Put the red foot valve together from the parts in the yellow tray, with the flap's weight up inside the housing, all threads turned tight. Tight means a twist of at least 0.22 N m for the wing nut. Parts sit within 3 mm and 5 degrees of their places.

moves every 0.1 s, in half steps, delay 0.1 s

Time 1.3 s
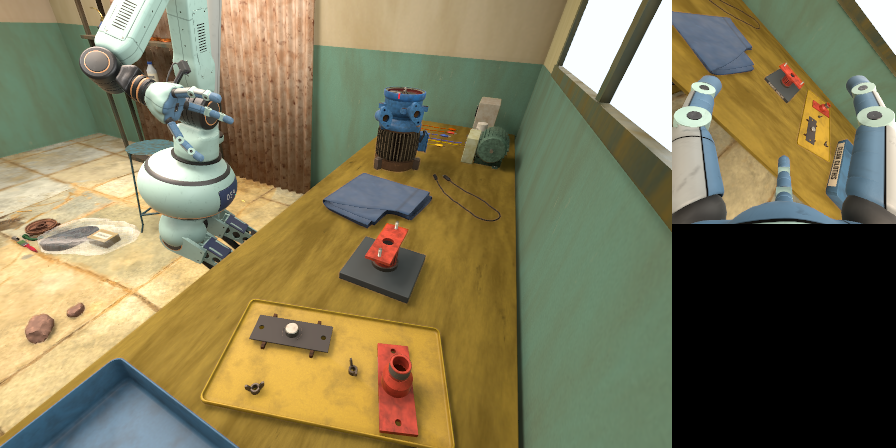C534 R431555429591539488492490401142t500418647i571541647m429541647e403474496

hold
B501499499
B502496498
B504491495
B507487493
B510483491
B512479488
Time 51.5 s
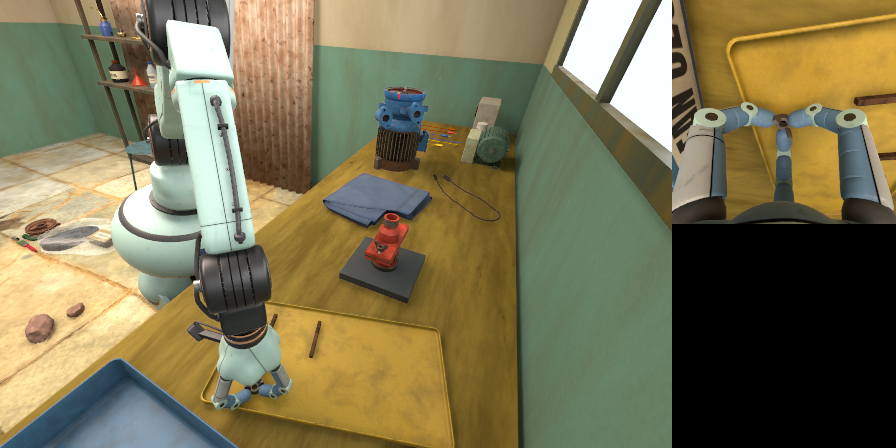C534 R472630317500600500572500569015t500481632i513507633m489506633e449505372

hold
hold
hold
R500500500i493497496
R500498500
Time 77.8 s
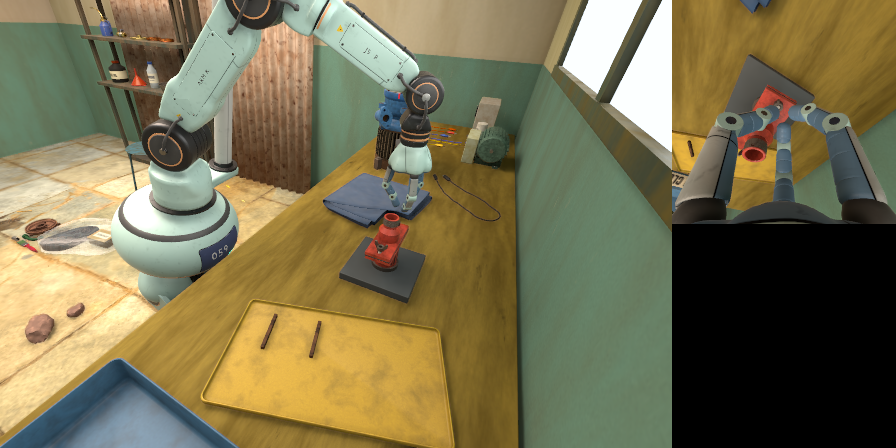C534 R543592411500600500592500460014t500485646i513507647m487507647e465493419

R495480483500502500500t500488500i510506500m490506500
R488470460500504500500
R483468438500506500500
R475480418502508501500
R465494406501508502500
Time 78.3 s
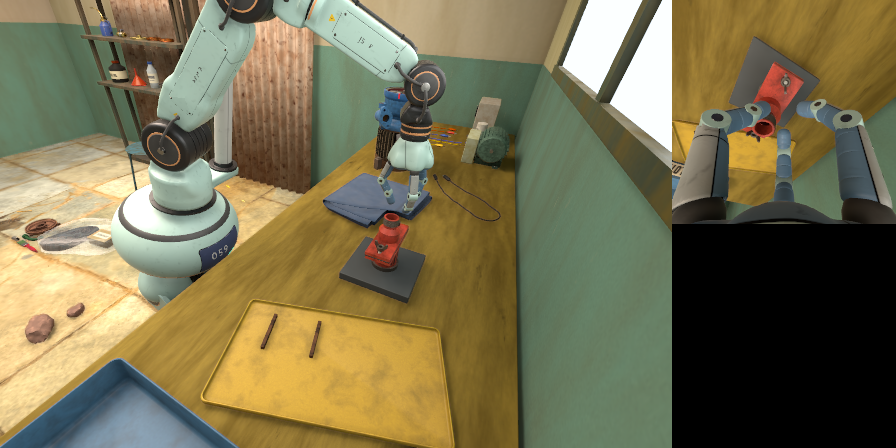C534 R540586401500600500590500457036t500473646i523513647m478513647e462491416

R461500405500510500500
R461506414500510500500
R466524429498506501500
R474540449498504501500
R484538467498504501500
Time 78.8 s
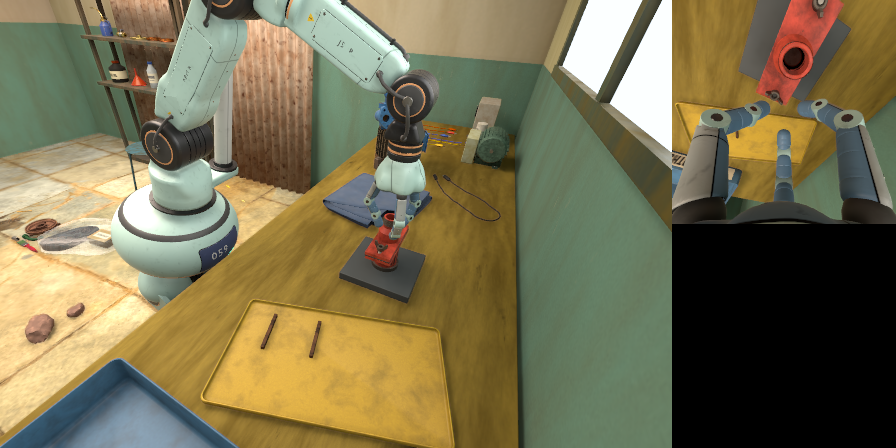C534 R530589379500600501587500450037t500473646i523513647m477513647e458490409

R490528482
R496514493
hold
hold
hold
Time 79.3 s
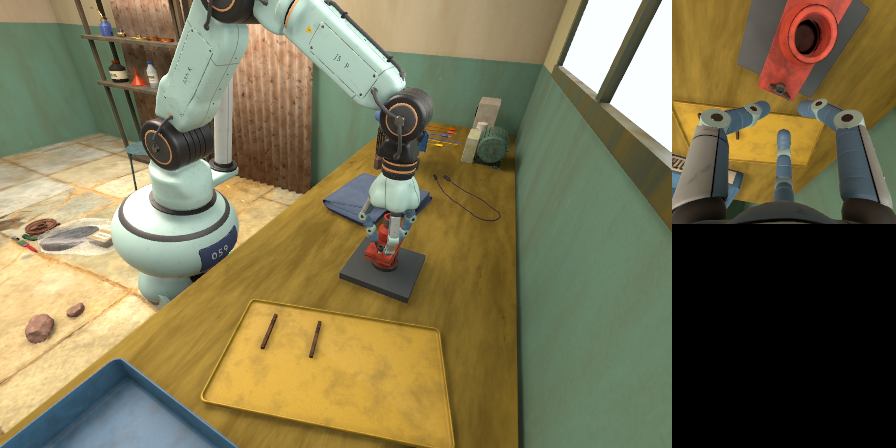C534 R529594375500600500586500449037t500473646i523513647m477513647e459492407

hold
R501510502
R501520504499502498500
R501526502
R499526504
R504518520
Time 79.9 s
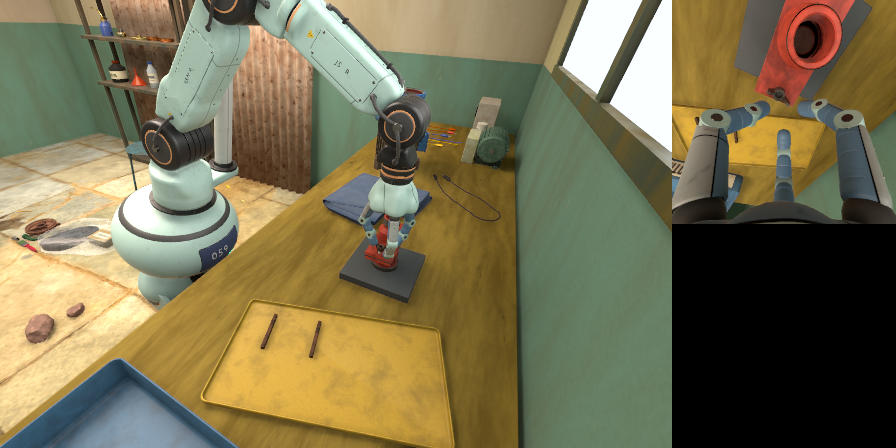C534 R529597376500600500586500448037t500473646i523513647m477513647e460492407

R510508534
R523502533
R535500519
R538500495
R532502476
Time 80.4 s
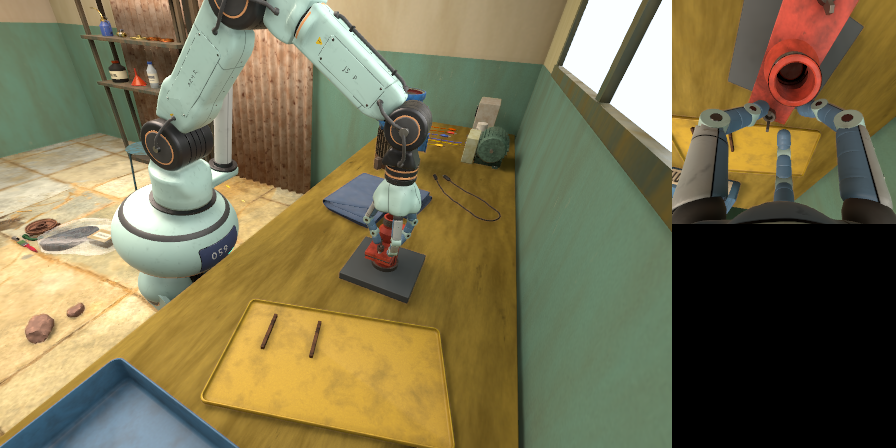C534 R533600382500600500586500448038t500472647i523513647m477513647e463494408

R514502462
R494500460t500503499
R472500469t500503500
R460500485t500503500
R461502510
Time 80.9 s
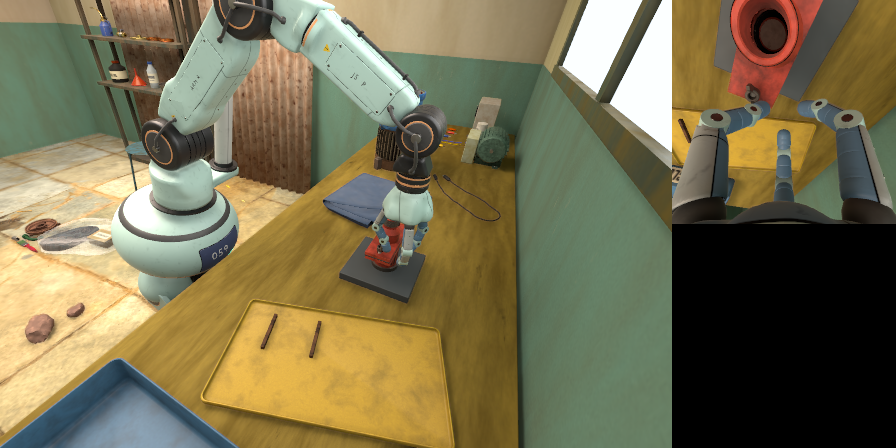C534 R535600374500600500585500448036t500475646i523513647m477513647e465497405

R471502530t500498501
R491500540t500496501
R512500540
R531500526t500496501
R542500506t500497500
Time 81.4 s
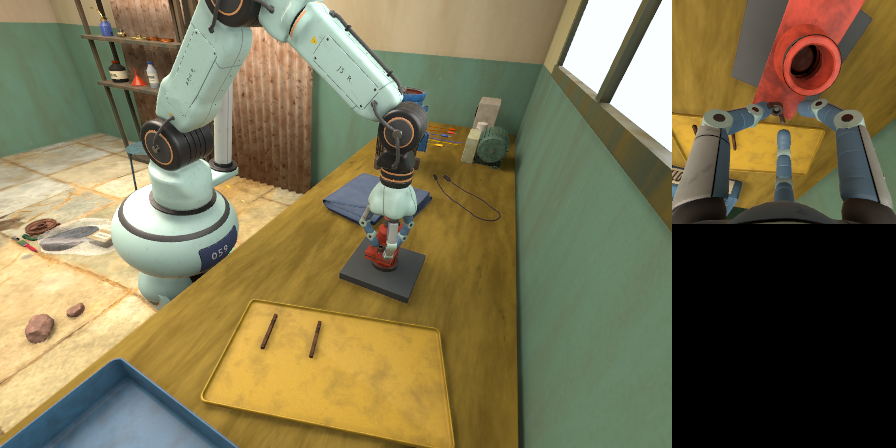C534 R530600380500600500586499448037t500474647i523513647m477513647e461493408

R537502485
R524502468t500502499
R502500460
R480500460500500500500t500505499
R464502478
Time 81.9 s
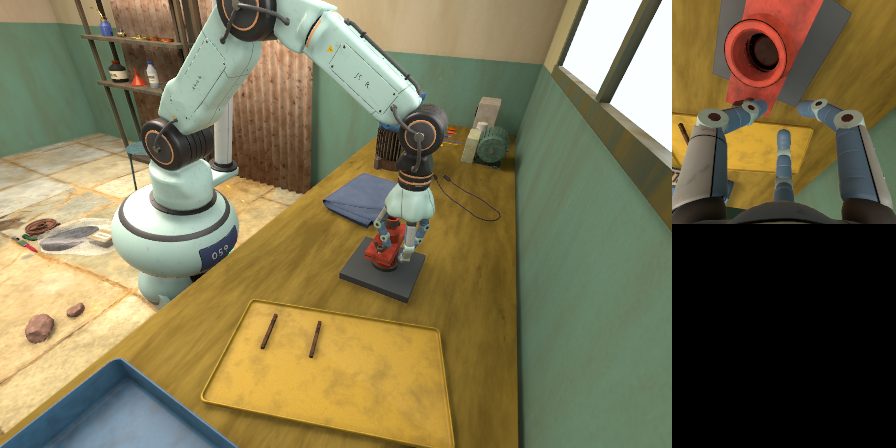C534 R537600376500600500585500448039t500470647i523513647m477513647e466498405

R458502498t500502500
R467500521
R480500537t500498501
R504500541t500497501
R524500532t500497501
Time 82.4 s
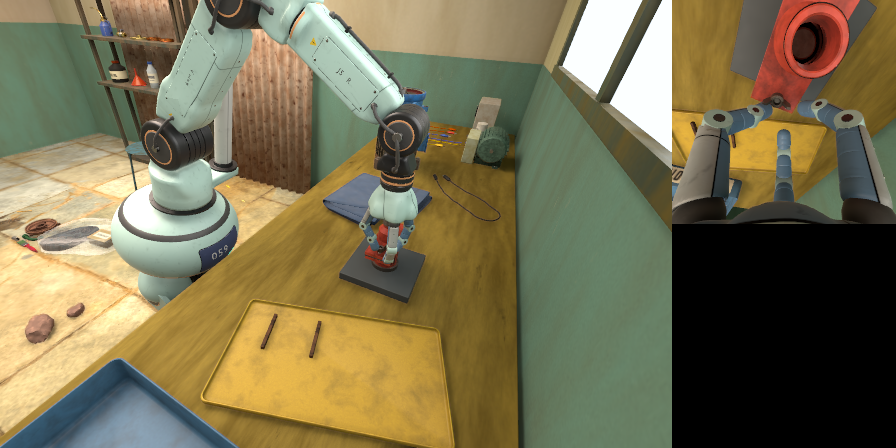C534 R529600377500600500585500448036t500476646i523513647m477513647e461493407

R538502514t500497501
R540502494t500499500
R530502474
R513500460t500502499
R490500461t500503499
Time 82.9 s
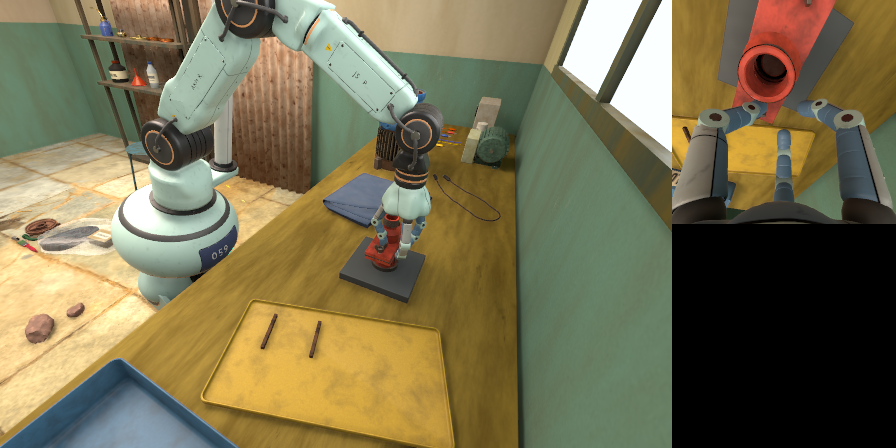C534 R537601379500600500586500448040t500470648i523513647m477513647e466497406

R470502469t500503499
R459500489t500503499
R459500510
R474500531t500498500
R494502542t500497501
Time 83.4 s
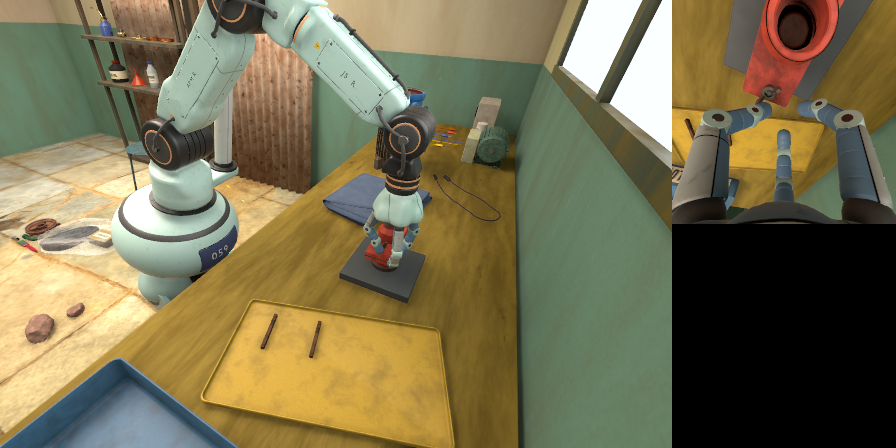C534 R530601374500600500585500448035t500476645i523513647m477513647e462494405

R517502537t500496501
R533500526
R539500503t500498501
R537500483
R521502464t500502500
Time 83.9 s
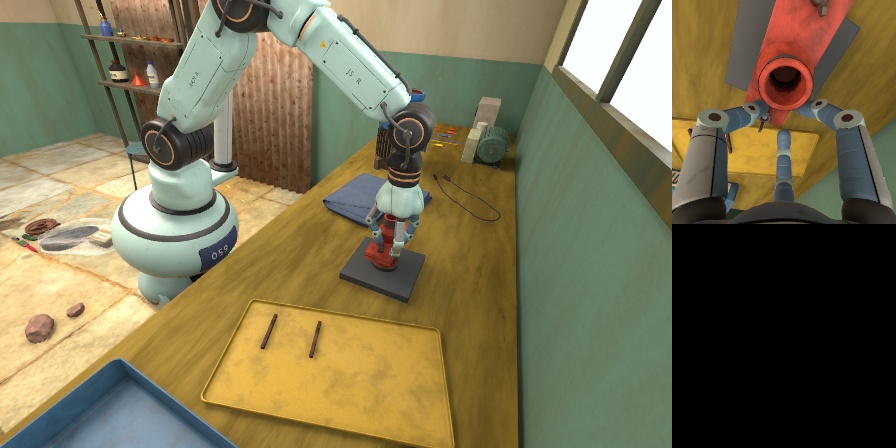C534 R534601381500600500586500448039t500470647i523513647m477513647e464495408

R502502458t500504499
R476502463
R462500478t500504499
R459500502
R465500523
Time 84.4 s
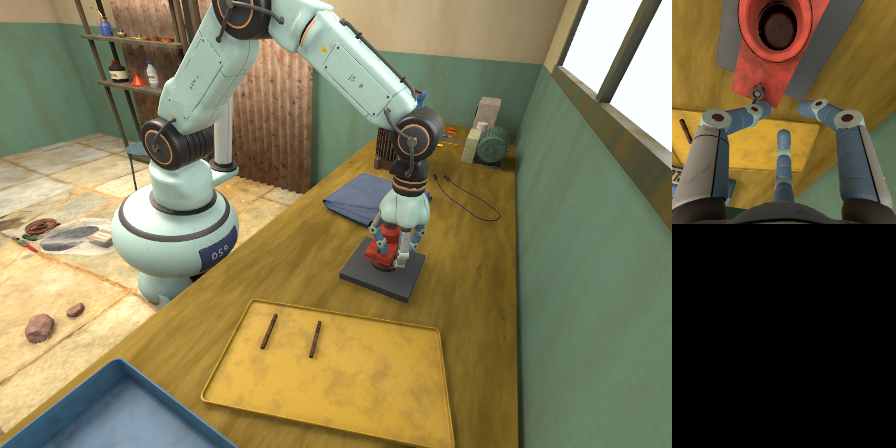C534 R533601373500600500585500448036t500475646i523513647m477513647e464496404

R484502538t500497501
R506500540t500496501
R526500530t500496501
R540500513t500497501
R539502490
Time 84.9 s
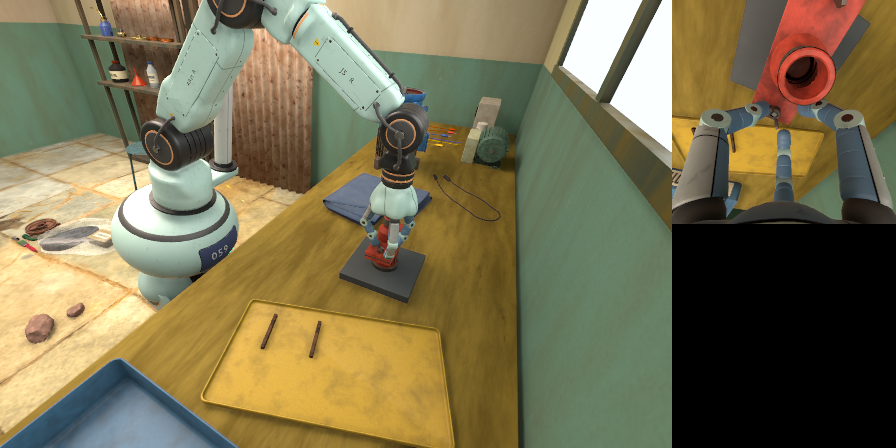C534 R531601381500600500586500448038t500472647i523513647m477513647e462494408

R529502472
R509502462t500503499
R490502459t500504499
R468502470t500503499
R457500490t500502499
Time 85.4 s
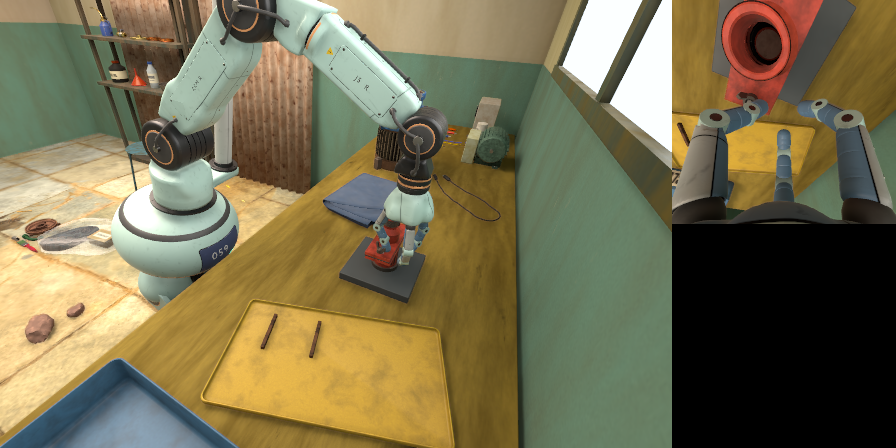C534 R536601375500600500585500448038t500472647i523513647m477513647e466498405

R463500515
R476500530t500498501
R489500524t500497501
R497500509500498500500t500496502
R500492500500484500500t500495502
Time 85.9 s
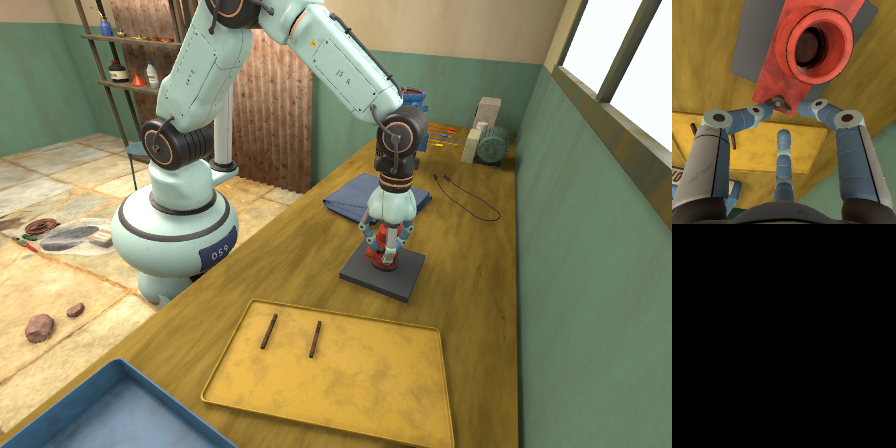C534 R529601377500600500586500448035t500477645i523513647m477513647e461493407

R499480496500470500500t500494502
R499474502500464500500
R498476509500466500500t500500499
R498486509500480500500
hold
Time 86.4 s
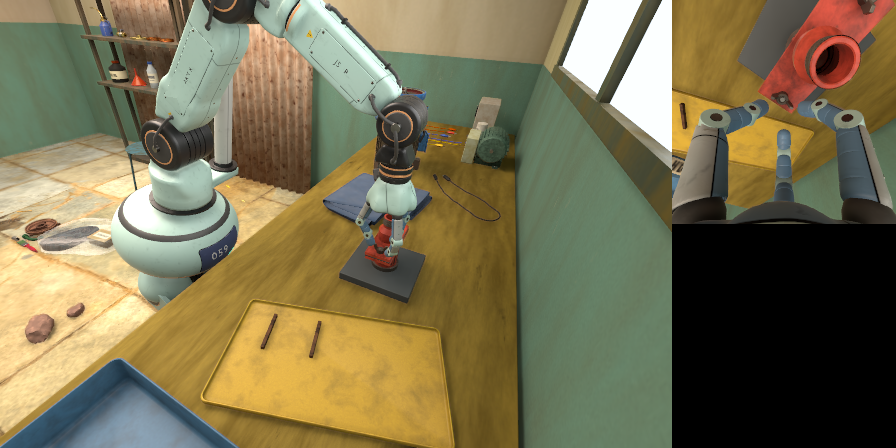C534 R528597378501600500596499471038t500471647i523513647m477513647e459491408

R500500500501498502500t500501500
hold
R500500500500500500500
R500500500
hold
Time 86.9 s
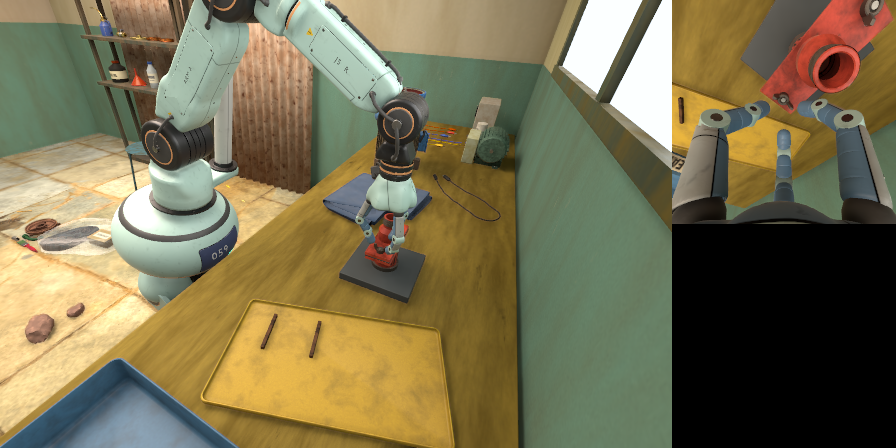C534 R528596378500600500597500474037t500473646i523513647m477513647e459491408

hold
R500500500502490499500t500511500i490494500m510494500
R501500502503480497500t500512500
R501500502503476497500t500503499i495497498m505497498
R500500500503474497500t500513494i482490490m518490490
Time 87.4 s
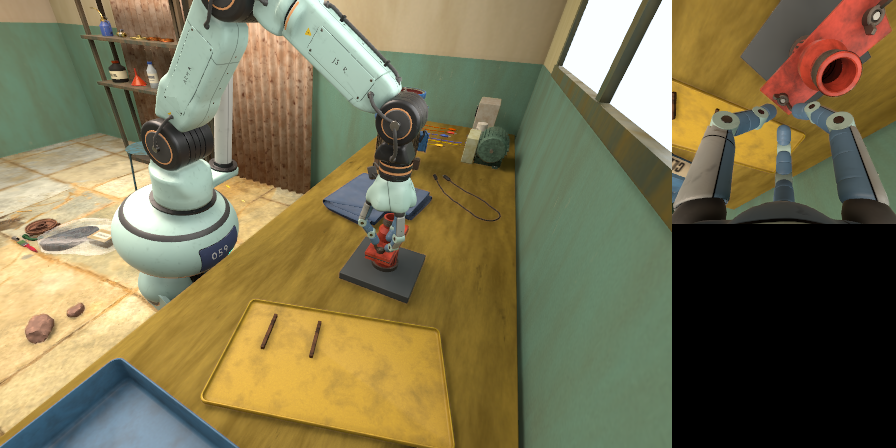C534 R528596379501600502599499483019t500483647i516509647m484509647e459491408

R500500500503474497500t500505498i493496497m507496497
R500498500503476497500t500514494i484491491m516491491
R500498500503476497500t500518489i479488483m521488483
R501500502503476497500t500493503i506504504m494504504
R501500502503476497500t500494503i504503503m496503503
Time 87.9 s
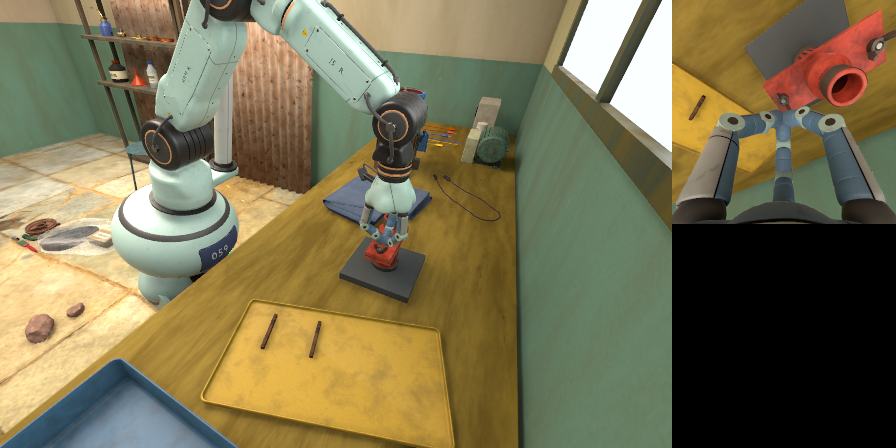C534 R529596379503600506600496507000t500492642i505502641m495502641e458491407

R501502502503478497500i504503503m496503503
R500508500505486496500t500501500i498499500m502499500
R499514498508500498500t500508497i491495495m509495495
R499518498506512498500t500500501i500501501m500501501
R499518498502520501500t500496502i506504503m494504503
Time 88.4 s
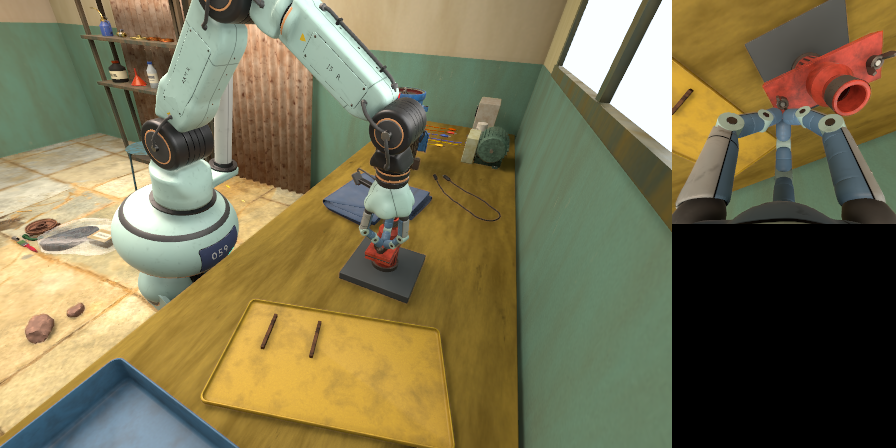C534 R529598379505599511598493517000t500490644i506503643m494503643e459492406

R498516501499526504500
R498518499497530505500i507505504
R498518501495534506500t500499501i507505505
R498518499494536508500i508506506
R498518499492536509500i509507507
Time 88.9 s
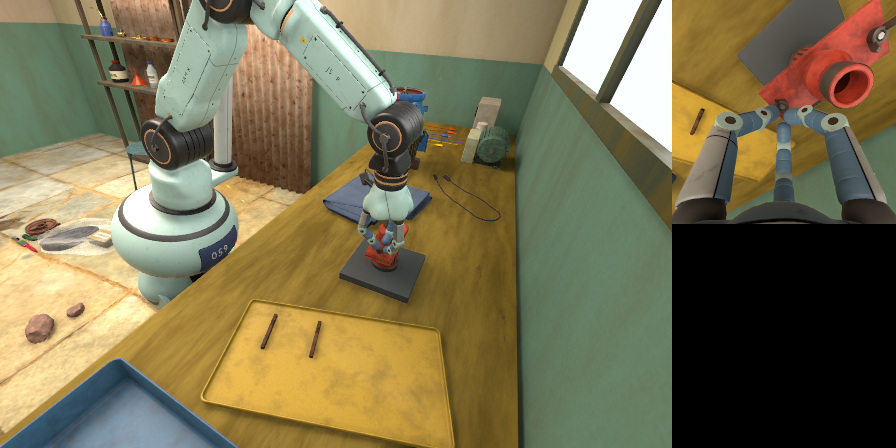C534 R528599379505600508599496491010t500485646i508504642m488507646e459492406

R498518499492538509500i510507507
R498518501492538509500i510508508
R498518499494536508500i510509508
R496520499497536505500i511510509
R496520499499536502500i512510509
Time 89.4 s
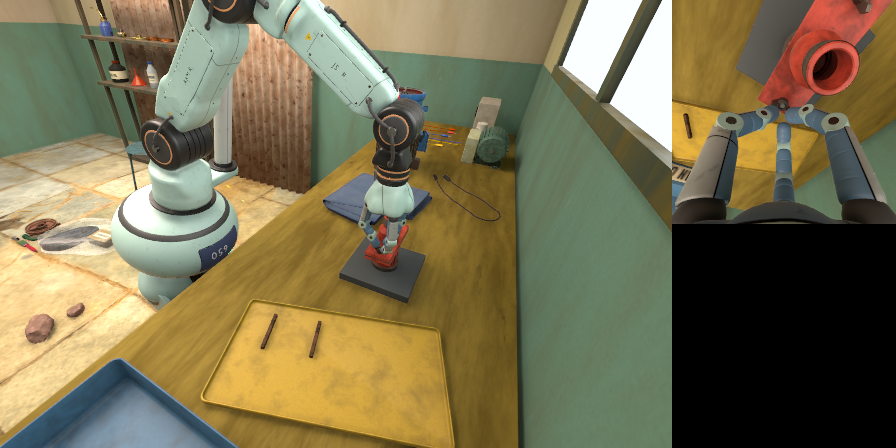C534 R528599379501600500591499458011t500485647i510505643m487507646e459492407

R496520501499538502500i513510509
R496522501501538504500i514510509
R496522501501538504500i515511509
R494522502501538504500
R495524504501536504500i516512508
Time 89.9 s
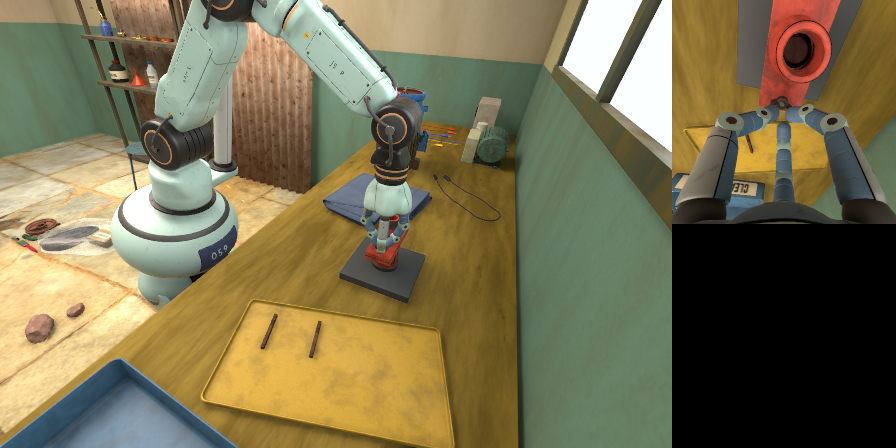C534 R527598379502600500572499430011t500485647i510505645m487507646e459491408

R496524501501536504500i517512508
R496524501501538504500i517513508
R497524503501538504500i517513508
R497524503501538504500i517514508
R497524503501538504500i517514508
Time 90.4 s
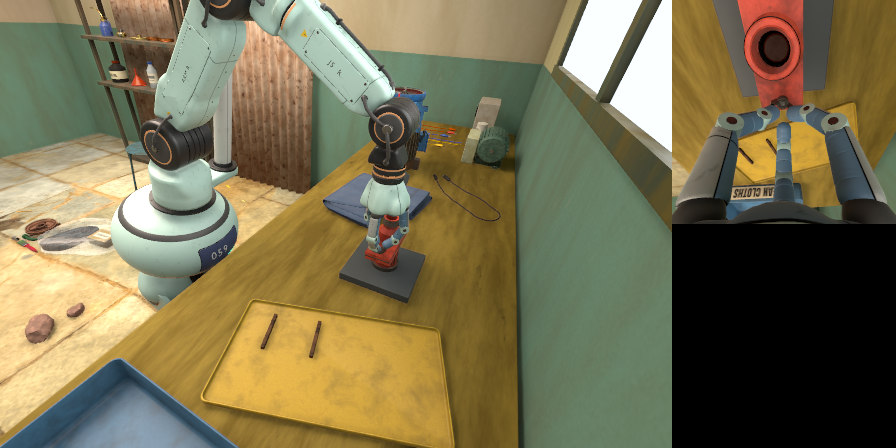C534 R526598379502600500545499411012t500486647i512506645m487507646e458491408

R499524504501538504500i517515508
R499524504501538504500
R499526504503538503500t500498500i516516508
R499526504503538503500
R497524503501538504500i516516508
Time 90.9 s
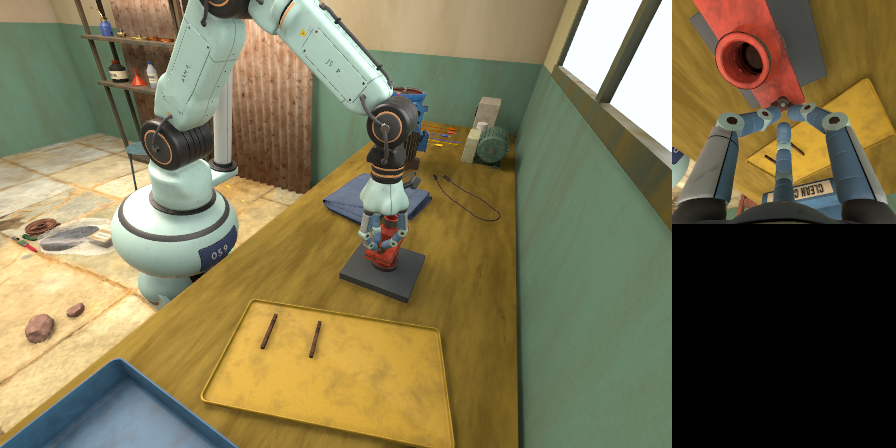C534 R526598380502600500512499401012t500487646i513506646m487507646e458490408

R497524503501536504500t500496501
R497526503503536503500t500496502i515517508
R496526501506534505500t500496502
R496526501506522505500i515518508
Ri514518507
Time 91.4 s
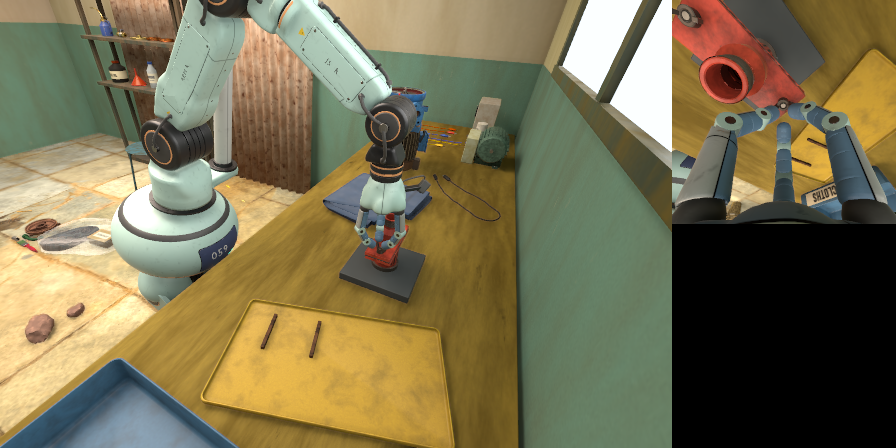C534 R526598380503600501481501402014t500485646i515506647m487507646e457490409

Ri514519507
Rt500501500i513519507
hold
R496528499502502506500t500502500i513520507
hold
Ri512520507
hold
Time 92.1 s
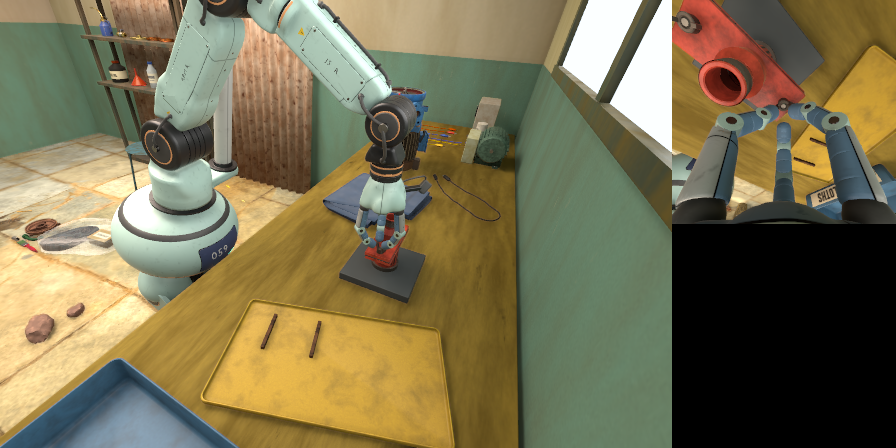C534 R526598381503600501479501402014t500485647i514506647m487507646e457490409

R495526497502496506500i512521506
R495526497502490506500
R497526497502482506500
R497524497500476506500t500500499i511521506
R496522495500470506500
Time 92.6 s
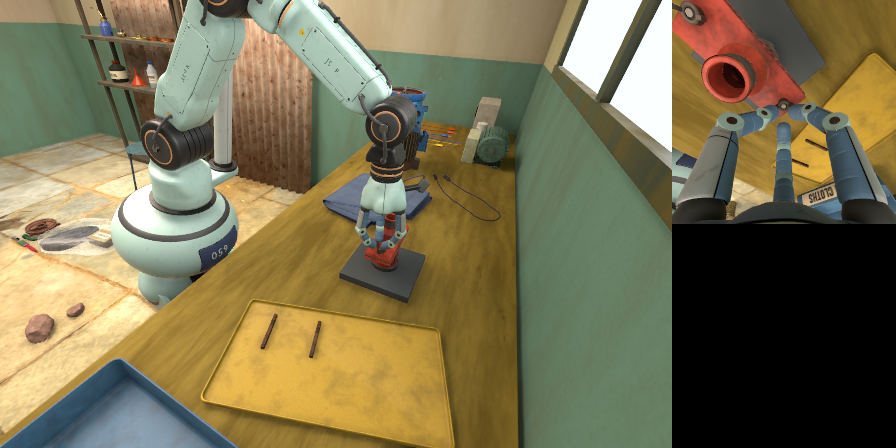C534 R526598380503600501489501401014t500485647i514507646m487507646e457490409

R498518494499470504500i512521506
R495500491499476504500i512521507
R494482487499484504500t500502500
R496472487t500501500i510515504
R498470492501498502500i494489496
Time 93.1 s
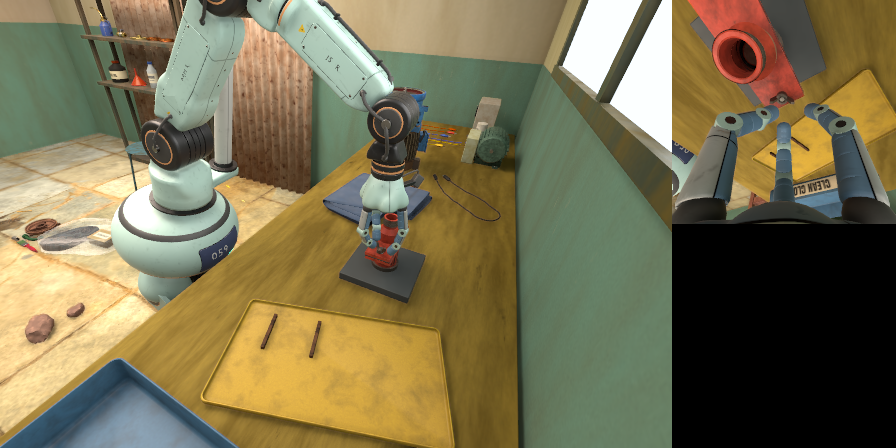C534 R525595378500600500510500400027t500485647i523526653m487507646e456489409

R499482496i489483494
R499496498i490484494
hold
Ri498496499
hold
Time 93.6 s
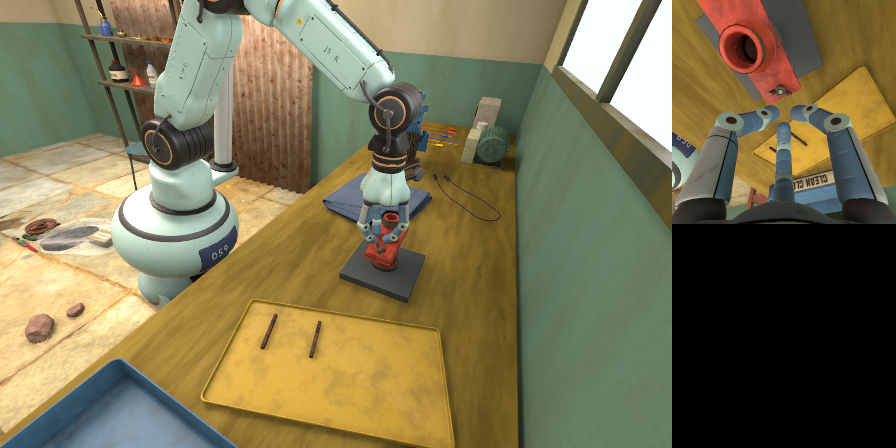C534 R525592378500600500510500400014t500485647i513509647m487507646e455488409

hold
hold
R502502501500486500500
R502504501500470500500
R502504501500466500500
R502504501500466500500
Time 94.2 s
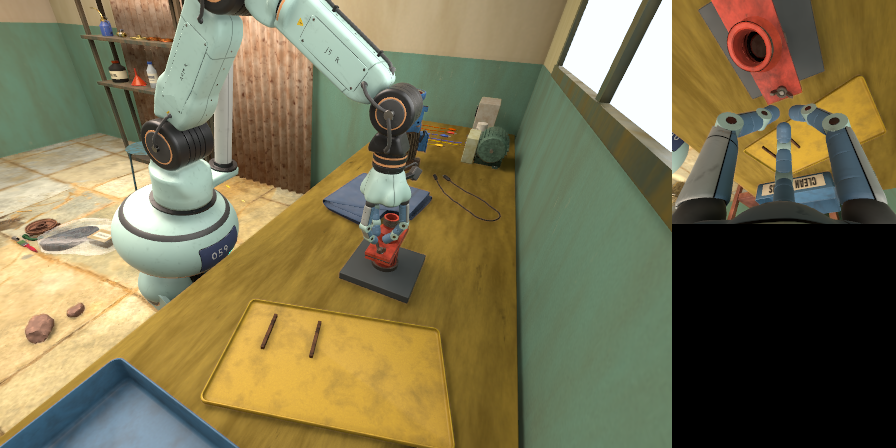C534 R525593378500600500524500403013t500485646i513508647m487507646e456489409

R502504501500466500500
R502506501500464500500
R505506503500466500500
R505504503500466500500
R502504501500466500500
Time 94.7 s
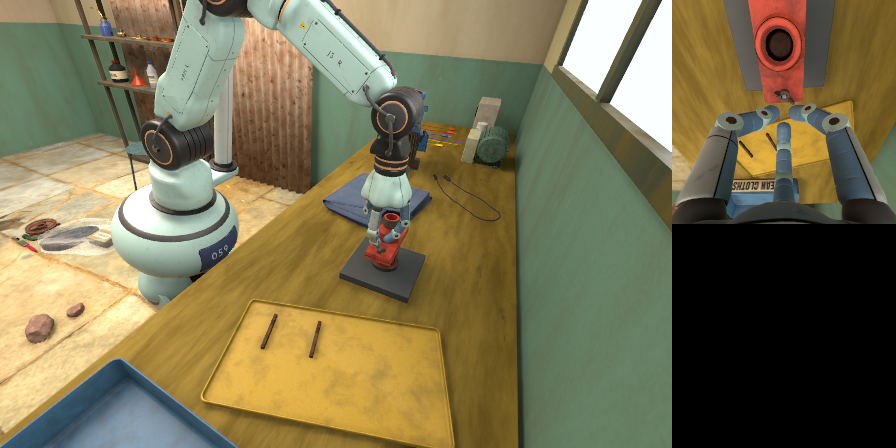C534 R526594378500600500553500415013t500485646i513508647m487507646e457489408

R502504501500466500500
R502504501500466500500
R503504503500466500500
R503506503500466500500
R504506501500464500500
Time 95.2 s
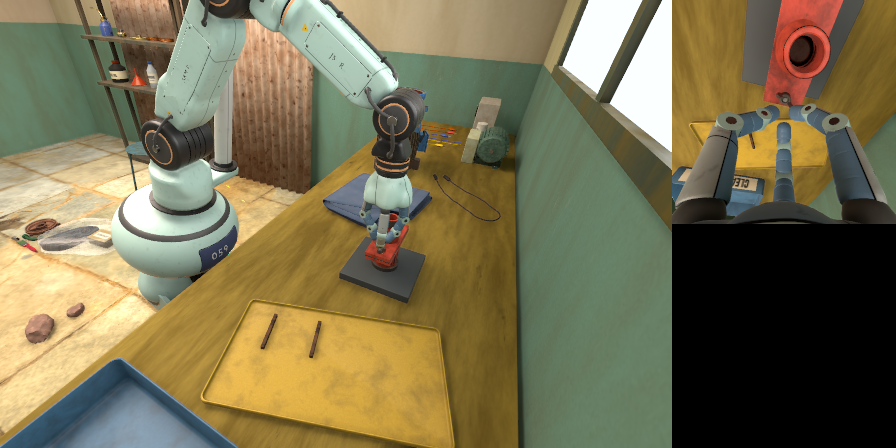C534 R527595379500600500578500437013t500485646i513508647m487507646e457490408

R504504501500466500500
R502506501500468500500
R501510502500480500500
R500514500
R500514500
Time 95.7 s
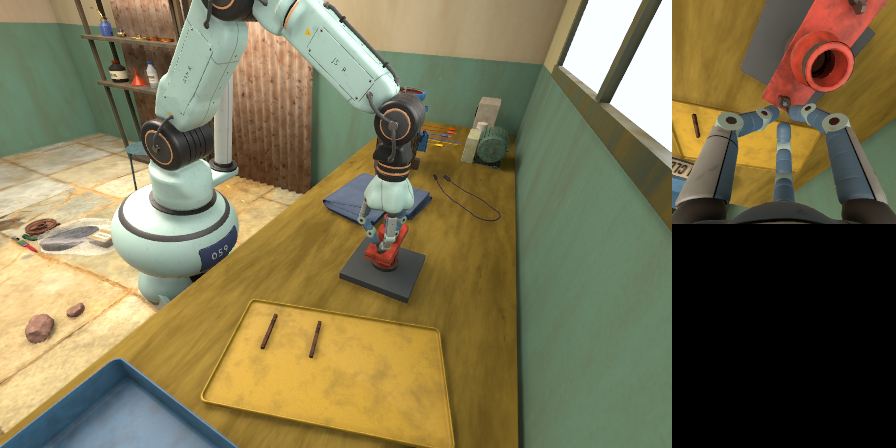C534 R527597379500600500591500458013t500485646i513508647m487507646e459491408

R500512500
R500512500
R500512500
R500510500
R500506500
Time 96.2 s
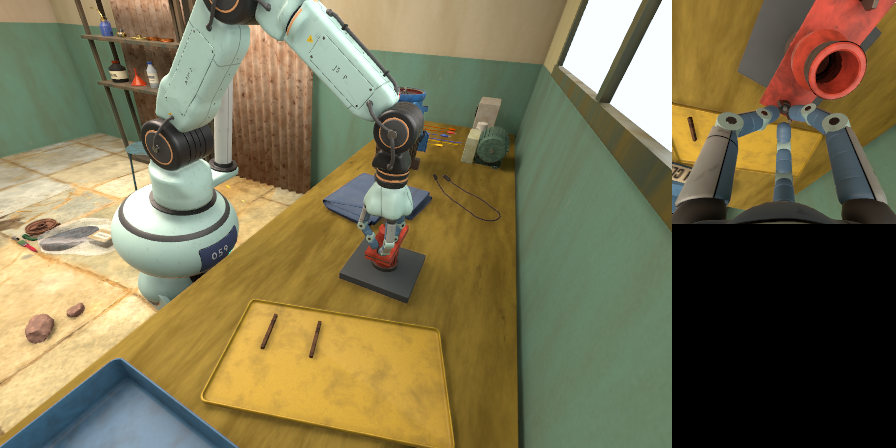C534 R527600379500600500591500458013t500485646i513508647m487507646e460492407

hold
R500502500
hold
hold
R498500501500514500500
R498500501500530500500
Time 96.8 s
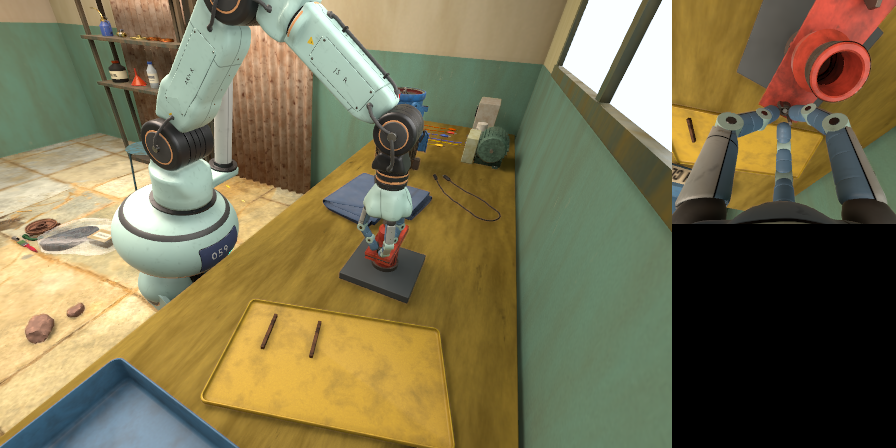C534 R527601379500600500590500457013t500485646i513508647m487507646e460492407

R498500501500536500500
R498500499500536500500
R498500499500536500500i500500499
R498500499500536500500
R496500501500536500500
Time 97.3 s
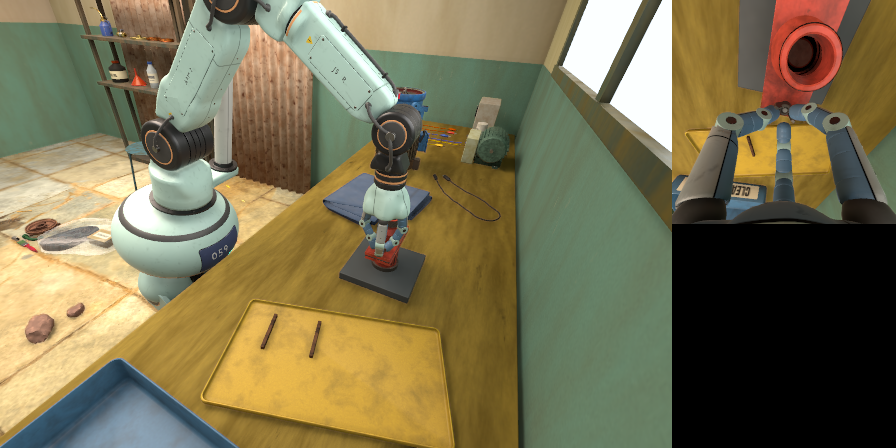C534 R527601379500600500571500430014t500485646i514508647m487507646e460492407

R496500501500536500500i498500499
R496500501500536500500
R496500499500536500500i496500499
R498500501500536500500i495500499
R498500501500536500500i493500498
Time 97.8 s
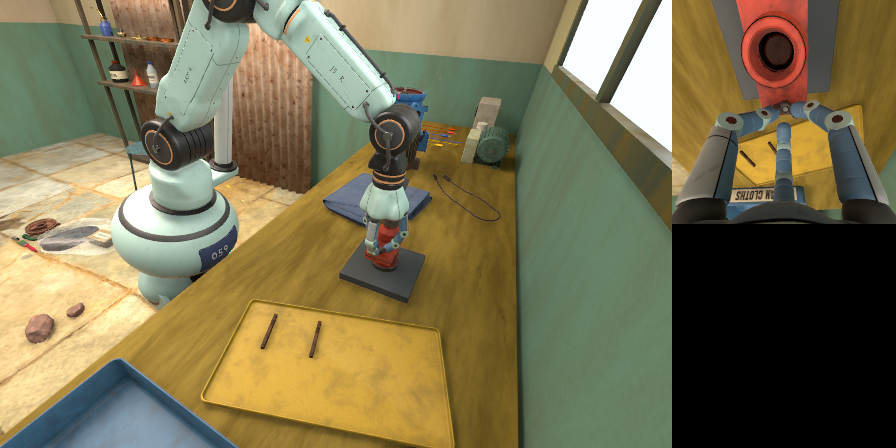C534 R526601379500600500544500410016t500485646i518507647m487507646e459491408

R496500501500536500500i491500498
R496500501500536500500
R499500502500538500500i488501497
R499502502500538500500t500498500i487500496
R499502502500538500500t500498501i485500496
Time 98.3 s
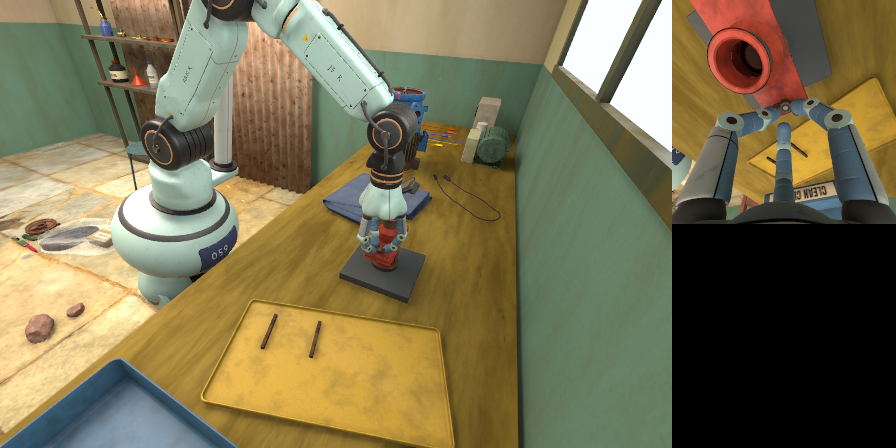C534 R525601380500600500511500401017t500486646i521506648m487507646e459491408

R499500502500536500500i484500495
R501500502502536499500i483500495
R501502502504536499500t500497501i481500494
R502502501504524499500i480501493
Ri478501493
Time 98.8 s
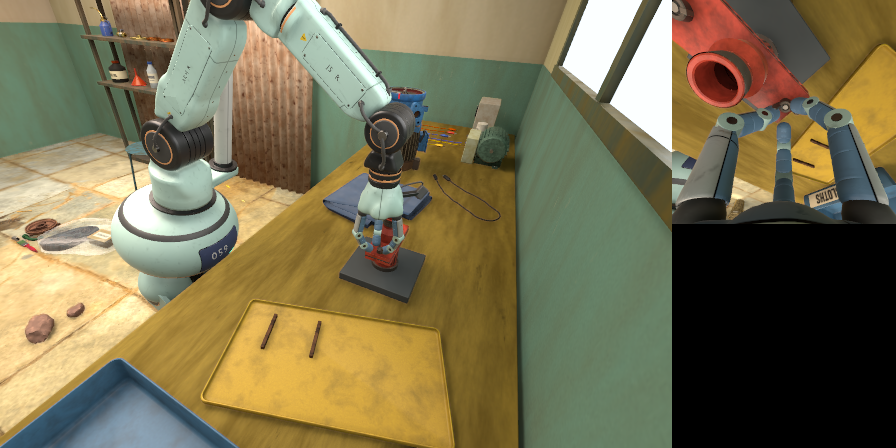C534 R524601381501600501479501402017t500486646i521505648m487507646e458490408

Ri477501492
Ri476502491
Rt500496501i475502491
Ri474502490
Ri473502490
